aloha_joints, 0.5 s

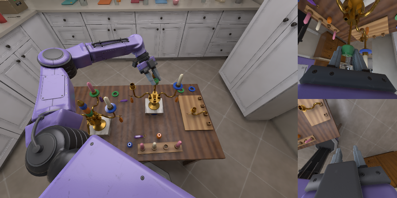R joints 101 60 101 87 -28 -144 63, 523 -359 407, 0 0 -100, 39 -92 0, 35. L joints 105 55 68 83 -9 -91 -62, 527 215 293, -18 -66 -73, 96 -27 0, 34. Torso joints 760. Base. Head 29 54. Camera 114 35 746, 51 28 -81, 48 -88 0
[1.826, 0.967, 1.183, 1.454, -0.165, -1.594, -1.080, 0.36, 1.764, 1.048, 1.765, 1.525, -0.485, -2.521, 1.100, 0.38, 0.760, 0.000, 0.000, 0.000, 0.498, 0.948]

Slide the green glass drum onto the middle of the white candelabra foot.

[1.813, 0.967, 1.180, 1.457, -0.174, -1.577, -1.096, 0.26, 1.764, 1.049, 1.765, 1.525, -0.485, -2.521, 1.100, 0.38, 0.760, 0.000, 0.000, 0.000, 0.497, 0.948]
